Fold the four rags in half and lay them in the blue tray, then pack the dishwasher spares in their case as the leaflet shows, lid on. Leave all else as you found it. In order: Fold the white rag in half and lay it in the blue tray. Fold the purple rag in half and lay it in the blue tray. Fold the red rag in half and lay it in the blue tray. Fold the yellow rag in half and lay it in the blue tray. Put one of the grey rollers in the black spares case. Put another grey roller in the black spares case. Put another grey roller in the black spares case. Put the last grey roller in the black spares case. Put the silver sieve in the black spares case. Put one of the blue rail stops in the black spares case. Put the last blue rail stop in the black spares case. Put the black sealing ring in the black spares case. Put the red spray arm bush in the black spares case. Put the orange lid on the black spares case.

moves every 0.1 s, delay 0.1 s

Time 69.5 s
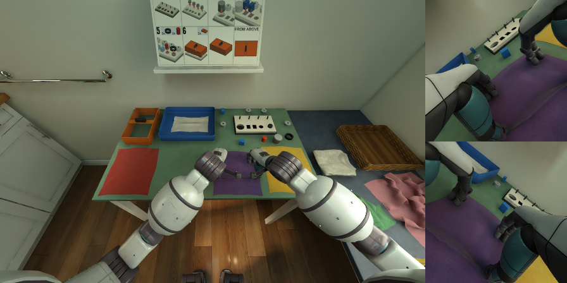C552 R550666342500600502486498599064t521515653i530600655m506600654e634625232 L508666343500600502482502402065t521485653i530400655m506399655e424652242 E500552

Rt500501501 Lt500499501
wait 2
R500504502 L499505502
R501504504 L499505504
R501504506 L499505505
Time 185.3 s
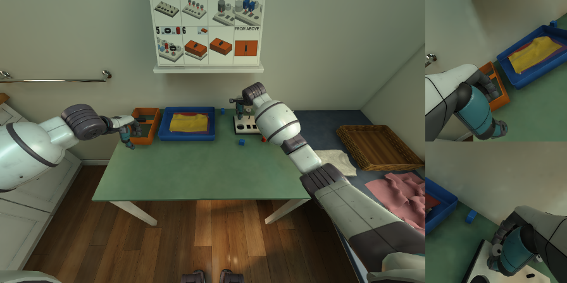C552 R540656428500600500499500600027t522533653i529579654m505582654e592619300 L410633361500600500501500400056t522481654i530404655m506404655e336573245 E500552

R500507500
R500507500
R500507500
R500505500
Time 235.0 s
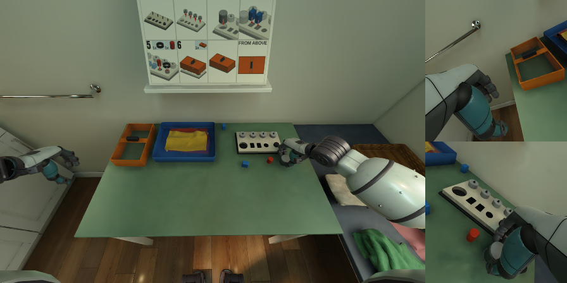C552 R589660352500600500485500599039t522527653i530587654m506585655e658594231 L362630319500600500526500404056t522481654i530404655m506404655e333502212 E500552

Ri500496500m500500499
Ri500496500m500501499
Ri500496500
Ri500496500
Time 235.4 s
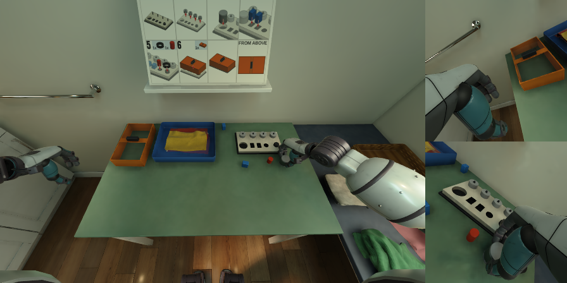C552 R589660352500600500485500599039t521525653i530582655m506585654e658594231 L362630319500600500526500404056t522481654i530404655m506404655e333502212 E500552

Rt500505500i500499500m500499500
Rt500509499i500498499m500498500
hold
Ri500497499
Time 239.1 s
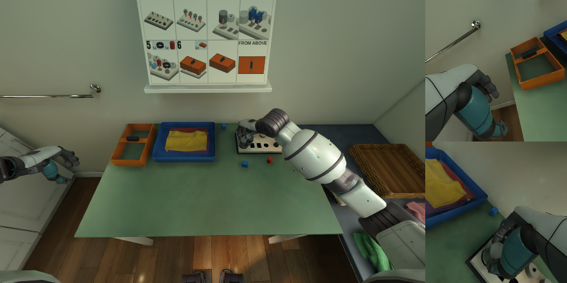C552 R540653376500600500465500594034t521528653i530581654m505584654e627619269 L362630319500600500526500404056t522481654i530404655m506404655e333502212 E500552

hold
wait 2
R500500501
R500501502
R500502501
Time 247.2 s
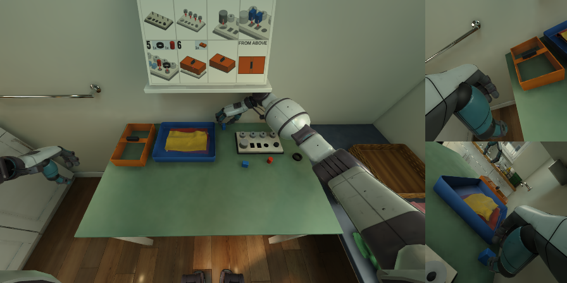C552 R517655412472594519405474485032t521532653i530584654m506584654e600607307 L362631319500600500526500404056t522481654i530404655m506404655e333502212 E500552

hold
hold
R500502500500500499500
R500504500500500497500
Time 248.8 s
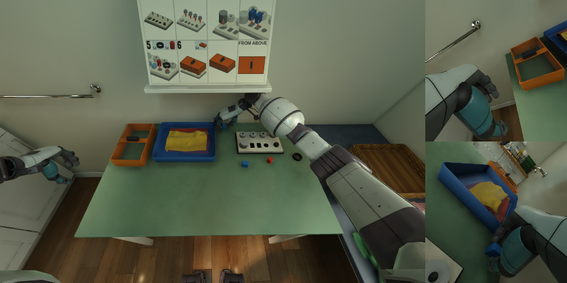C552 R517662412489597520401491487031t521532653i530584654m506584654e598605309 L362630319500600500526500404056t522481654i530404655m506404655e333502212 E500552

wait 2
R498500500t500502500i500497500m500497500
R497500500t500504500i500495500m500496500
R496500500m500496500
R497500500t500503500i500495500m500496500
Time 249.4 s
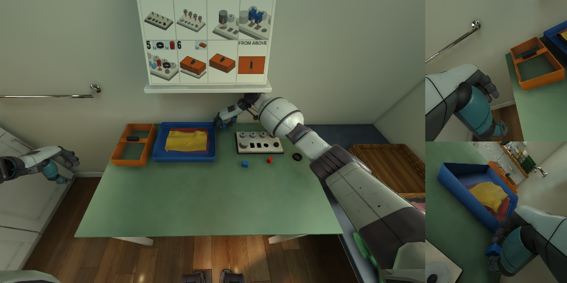C552 R516662411489597520401491487024t521535653i530580655m506580654e598605309 L362630319500600500526500404056t522481654i530404655m506404655e333502212 E500552

Rt500503500i500495500m500496500
Ri500495500m500496501
Rt500503500i500495500m500496500
Rt500498500i500500499m500495500
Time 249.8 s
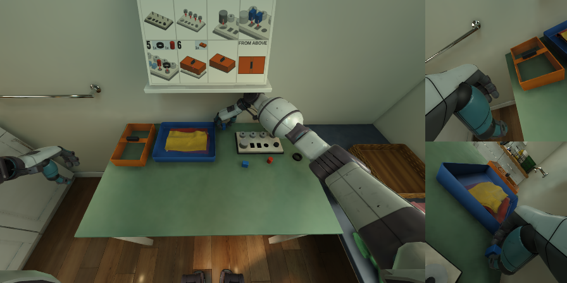C552 R516662411489597520401491487018t521537653i530575655m506575655e597605309 L362630319500600500526500404056t522481654i530404655m506404655e333502212 E500552

Rt500502499i500498499m500500499
Rt501507499i500497499m500500499
Rt501510498i500495499
Rt501508499m500498500
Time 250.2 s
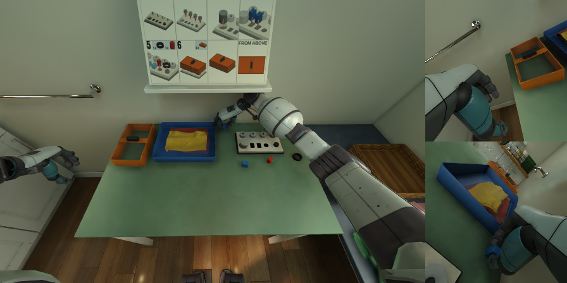C552 R516662411489597520401491487016t522538653i530575654m506575654e597605309 L362630319500600500526500404056t522481654i530404655m506404655e333502212 E500552

Ri500494498m500497499
hold
hold
R501499499500500501500
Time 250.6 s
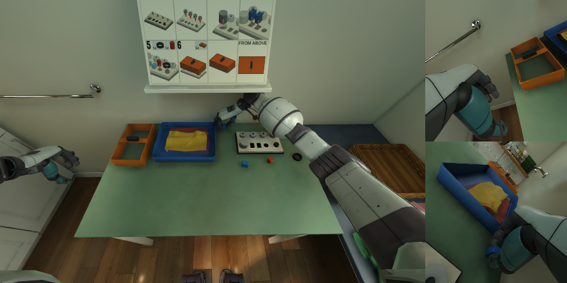C552 R516662411489597520401491487016t521538653i530574654m506575654e597605309 L362630319500600500526500404056t522481654i530404655m506404655e333502212 E500552

R503496498500499503500
R506494497501499505500
R508491495501499506500
R511490491501500506500e517502488
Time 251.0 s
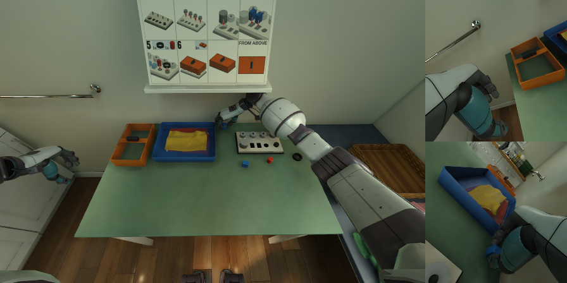C552 R517660410483596521402486486016t521538653i530574654m506574654e600606307 L362631319500600500526500404056t522481654i530404655m506404655e333502212 E500552

R512489487500500507500e520503486
R514487484500500507500
R515487481500500506500
R516486481500500505500
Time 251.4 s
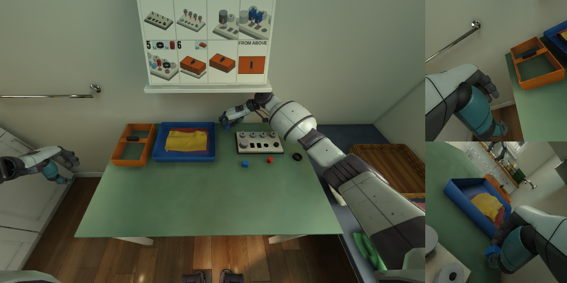C552 R523654404475594521404477486016t521538653i530574654m506574654e609608300 L362630319500600500526500404056t522481654i530404655m506404655e333502212 E500552

R515487481
R516488481499501502500
R516487482499502501500
R517488482499502500500
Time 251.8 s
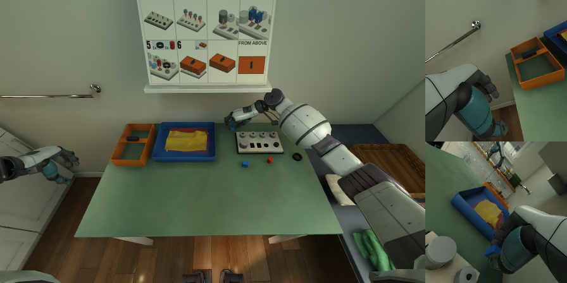C552 R529649396472594521404474488016t521538653i530574654m506574654e619608292 L362630319500600500526500404056t522481654i530404655m506404655e333502212 E500552

R518489482499501499500
R520493483499502498500
R521494484499502497500
R522495485499502497500e522489486
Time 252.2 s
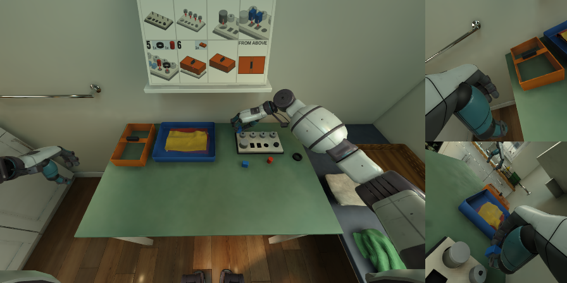C552 R537645389476595522403477491016t521538653i530574654m506574654e628606285 L362630319500600500526500404056t522481654i530404655m506404655e333502212 E500552

R523497485499502497500
R524498486499502496500
R524499486499502496500
R524499487499502496500
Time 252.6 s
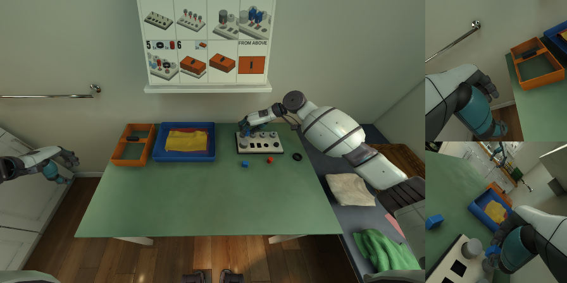C552 R547644383481596522402482494016t521538653i530574654m506574654e636601279 L362630319500600500526500404056t522481654i530404655m506404655e333502212 E500552

R524502487499502496500
R524503487499502496500
R523505488499501496500
R519509490499501496500
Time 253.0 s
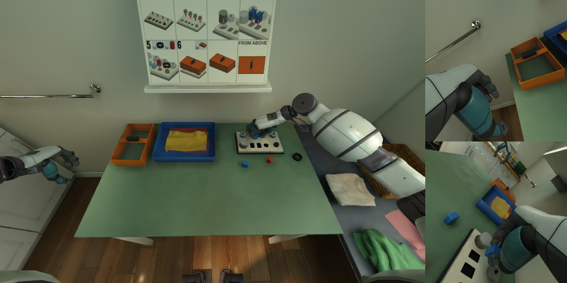C552 R558645378487597521401488497016t521538653i530574654m506574654e643598273 L362630319500600500526500404056t522481654i530404655m506404655e333502212 E500552

R515513492499501497500
R510515496500501498500t500508498m500499500
R505515498
R502515499500500499500
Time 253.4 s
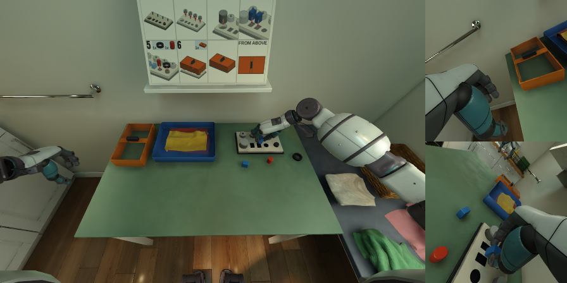C552 R562651376491597521400491498016t521538653i530574654m506575655e644598270 L362630319500600500526500404056t522481654i530404655m506404655e333502212 E500552

R501513499
R501509500
R500506500
hold
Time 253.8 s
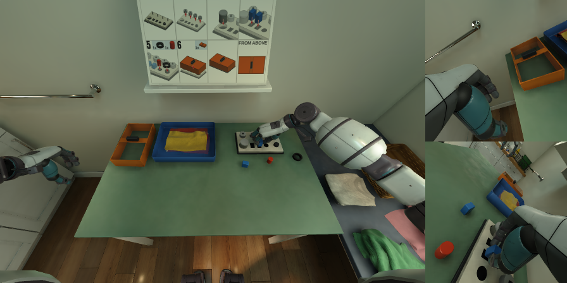C552 R563655376491597521400491498016t521538653i530574654m506575655e644599269 L362630319500600500526500404056t522481654i530404655m506404655e333502212 E500552

hold
hold
R500500500500501499500
R500500500500501498500
R500500499501501498500
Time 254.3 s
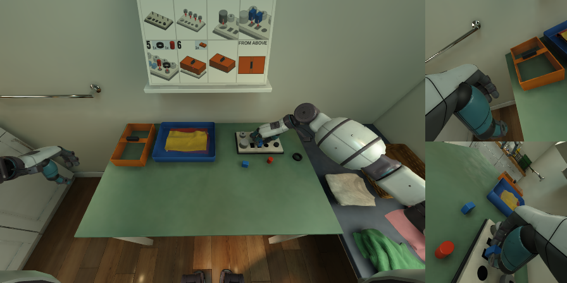C552 R563656376492597521400492499016t521538653i530574654m506575655e644599269 L362630319500600500526500404056t522481654i530404655m506404655e333502212 E500552

R499500499501501497500
R499501499501502497500
R499501500t502508498i499495499m500498499
R500503499
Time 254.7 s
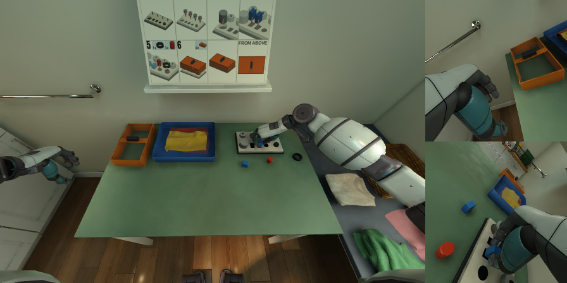C552 R563656376496597522400496501016t521538653i530574654m506575655e644599269 L362630319500600500526500404056t522481654i530404655m506404655e333502212 E500552

R500504500
R501504500
R500503500
R500502500
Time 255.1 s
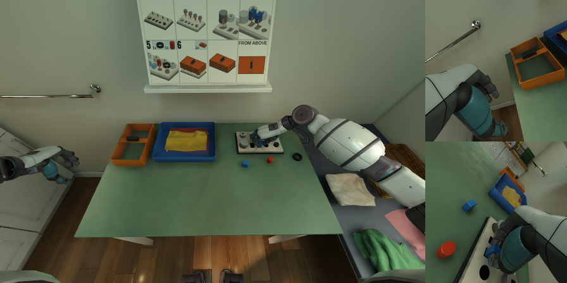C552 R563657375496597522400496501016t521538653i529574655m506575654e644599269 L362630319500600500526500404056t522481654i530404655m506404655e333502212 E500552

hold
hold
hold
R500502500
R500504500
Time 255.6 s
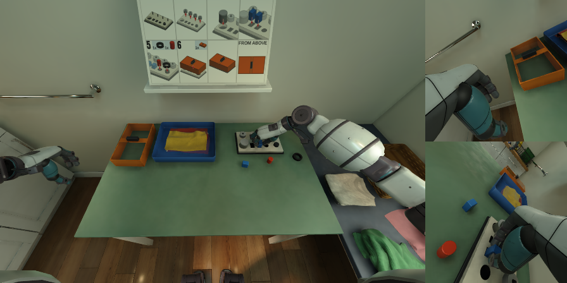C552 R563658375496597522400496501016t521538653i529574655m506575654e644599269 L362630319500600500526500404056t522481654i530404655m506404655e333502212 E500552

R500505500
R500505500
R500504500e501498501
R500503499
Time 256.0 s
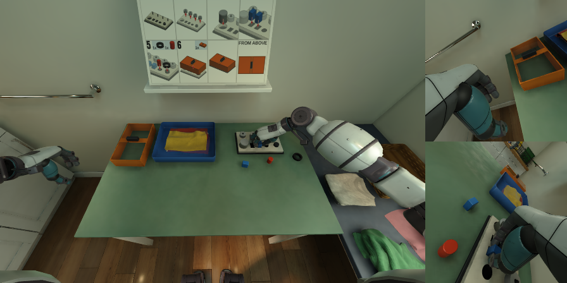C552 R562659376496597522400496501016t521538653i529574655m506575654e644600269 L362630319500600500526500404056t522481654i530404655m506404655e333502212 E500552

R500503499500500499500
hold
hold
R501503500
Rt501506499i500496499m500499500
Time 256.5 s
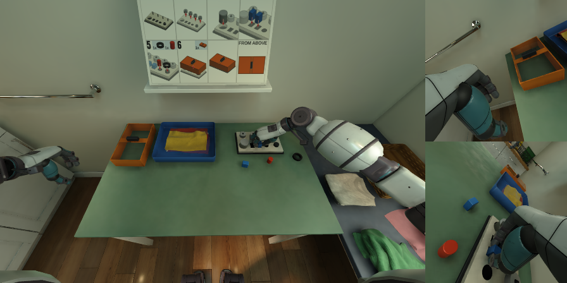C552 R563659376497597523400496501016t521538653i529574655m506575654e644599269 L362630319500600500526500404056t522481654i530404655m506404655e333502212 E500552

Rt500502500i500499500
R500502500t500499500i500501500m500501500
R500501500
Rt500499500i500501500m500501500
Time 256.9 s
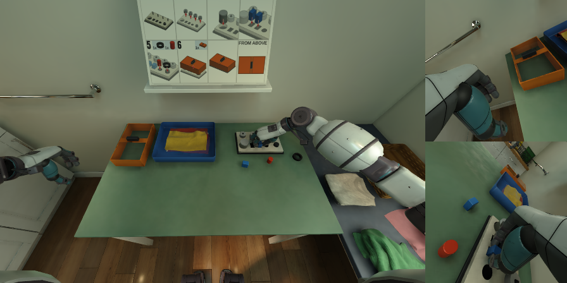C552 R563659375497597522400496501018t521536653i529574654m506576655e644599269 L362630319500600500526500404056t522481654i530404655m506404655e333502212 E500552

R500500500i500502500m500502500
Rt501497500i500504500m500503500
Rt501493500i500510500m500507500
R500499500t501493500
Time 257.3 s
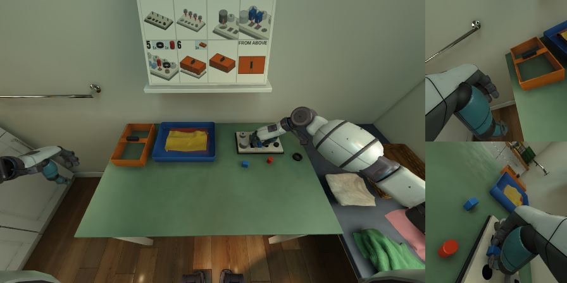C552 R562659375497597522400497501026t521533653i529579654m506580655e644599269 L362630319500600500526500404056t522481654i530404655m506404655e333502212 E500552

R500494500t500496500i500505500m500504500
R500487500t500501500
R500479499t500503500i501499500
R498474497499501501500
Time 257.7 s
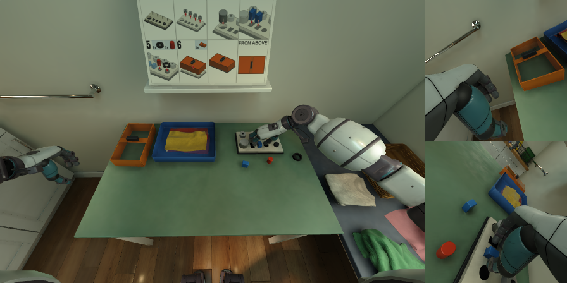C552 R562655375497597523400497501032t522531653i529584654m506583655e645597269 L362630319500600500526500404056t522481654i530404655m506404655e333502212 E500552

R494475493497503501500
R489480488495504502500
R485488483494504502500
R483494480494504502500
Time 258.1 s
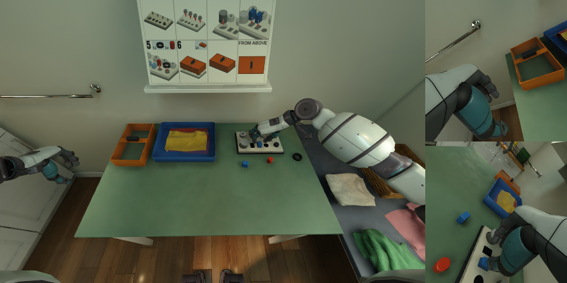C552 R558646370496598517400495506031t522532653i530583654m505583655e647595269 L362630319500600500526500404056t522481654i530404655m506404655e333502212 E500552

R482498478495504502500
R482499477495504502500
R482500476495504502500
R482501477495504502500
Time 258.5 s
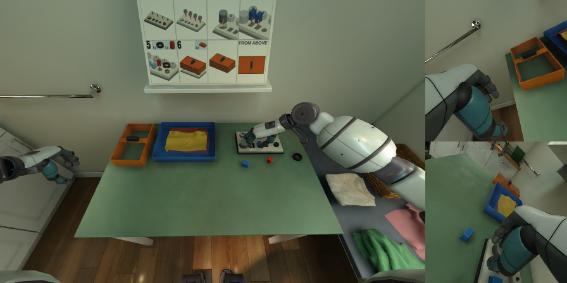C552 R551645361494599510401493513031t522532653i530583654m505583655e648595266 L362630319500600500526500404056t522481654i530404655m506404655e333502212 E500552

R483504477496504502500
R483507478496504502500
R484508480496503502500
R486509484497503501500
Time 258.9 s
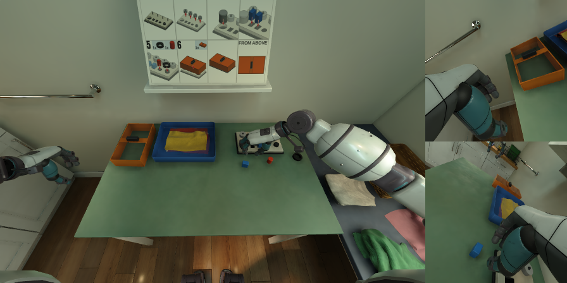C552 R544648351492600505402492518031t522532653i530583654m506583655e648597263 L362630319500600500526500404056t522481654i530404655m506404655e333502212 E500552

R490510488498502501500
R492510491498501501500e500502498
R495509494498501501500
R497507497
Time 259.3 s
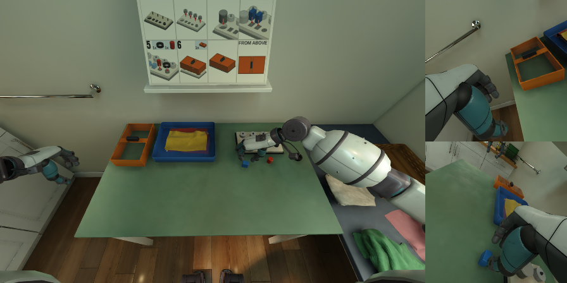C552 R541652347492600502403491521031t522532653i530583654m506583655e648598262 L362630318500600500526500404056t522481654i530404655m506404655e333502212 E500552

R499504498
R499502499
hold
R500500500
Rt500498500i500502500m500502500
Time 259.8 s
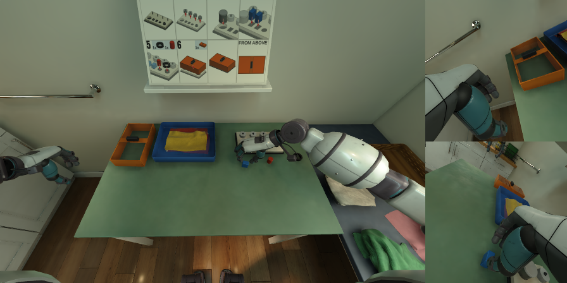C552 R540653347491600502403491521031t522532653i530584654m505584655e648599261 L362630318500600500526500404056t522481654i530404655m506404655e333502212 E500552

R500501500t500495500i500505500m500505500
R500503500t500492500i500508500m500508500
R500505500
R500507500
R500509500
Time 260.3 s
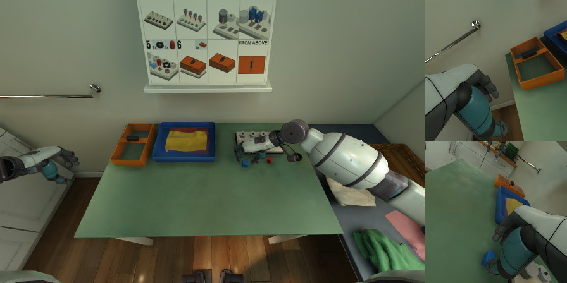C552 R540654347491600502403491521046t522525653i530591654m505591655e647600261 L362630318500600500526500404056t522481654i530404655m506404655e333502212 E500552

R500510500
R500510500
R500510500
R500509500
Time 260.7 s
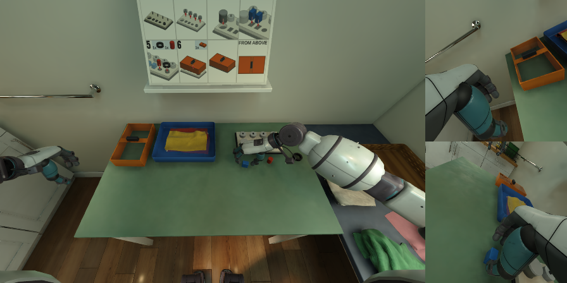C552 R540658347491600502403491521047t522524653i530592654m505592655e647601261 L362630318500600500526500404056t522481654i530404655m506404655e333502212 E500552

R500508500
R500506500
R500504500
R500502500
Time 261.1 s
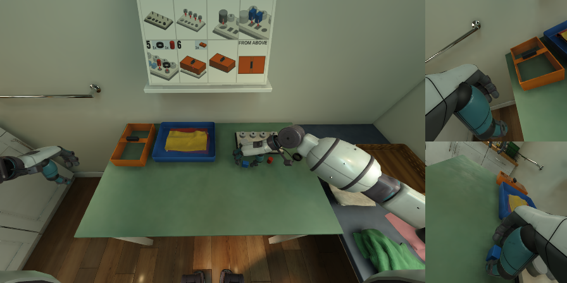C552 R540661347491600502403491521047t522524653i530592654m505592655e646602260 L362630318500600500526500404056t522481654i530404655m506404655e333502212 E500552

hold
hold
Rt500504500i500499500m500498500
Rt500508500i500495500m500494500
Rt500510500i500492500m500491500
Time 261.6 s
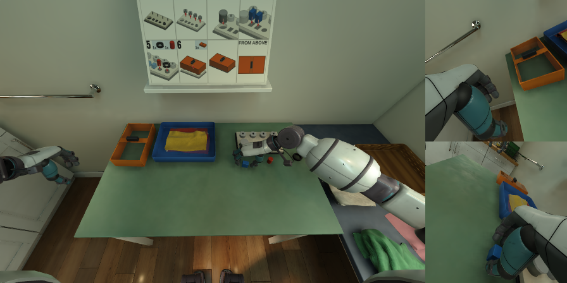C552 R540661347491600502403491521044t522526653i530591654m505591655e646602260 L362630318500600500526500404056t522481654i530404655m506404655e333502212 E500552

Rt500511500i500490500m500490500
Rt500510500i500489500m500490500
Rt499500500i500493500m500494500
Rt500502499i499499499m500499499
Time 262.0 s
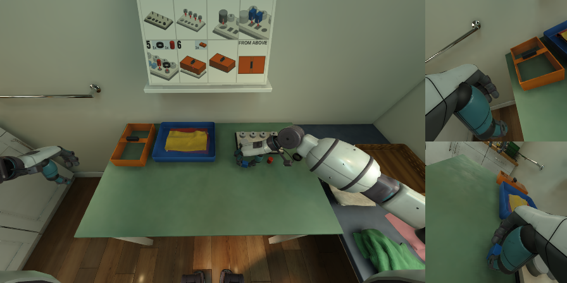C552 R540661347491600502403491521025t522535654i530581655m505581655e646602260 L362630319500600500526500404056t522481654i530404655m506404655e333502212 E500552

Rt500507497i499499498
Rt501510498
Ri500496499m501497499
hold
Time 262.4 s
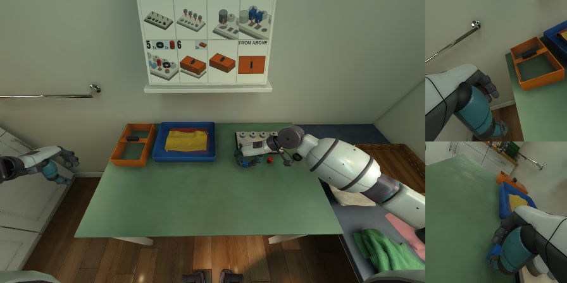C552 R540662347491600502403491521025t522536653i530583654m505582655e646602260 L362630318500600500526500404056t522481654i530404655m506404655e333502212 E500552

hold
Rt500507498
hold
hold
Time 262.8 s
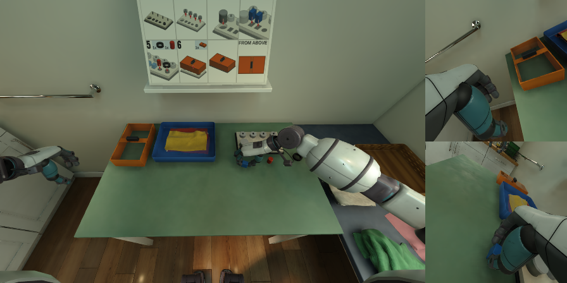C552 R540661347491600502403491521025t522536653i530582654m506581655e646602260 L362630318500600500526500404056t522481654i530404655m506404655e333502212 E500552

hold
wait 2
R500498500
R500495500
R500491500500501500500
